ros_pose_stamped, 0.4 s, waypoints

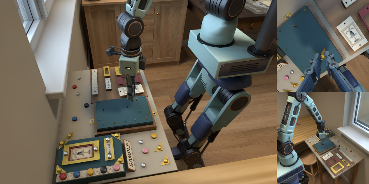R 407 109 89, 1 0 -100, -37 -93 0, 12. Base. Camera 509 729 632, -16 -75 -65, -98 21 0
pose: {position: {x: 0.4070, y: 0.1087, z: 0.0894}, orientation: {x: -0.982, y: 0.188, z: -0.005, w: 0.000}}
gripper: {position: 0.0124}
base: {forward: 0.0000, left: 0.0000, turn_left: 0.000}

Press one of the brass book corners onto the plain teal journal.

pose: {position: {x: 0.3554, y: 0.0804, z: 0.0784}, orientation: {x: -1.000, y: 0.019, z: 0.001, w: -0.001}}
gripper: {position: 0.0000}
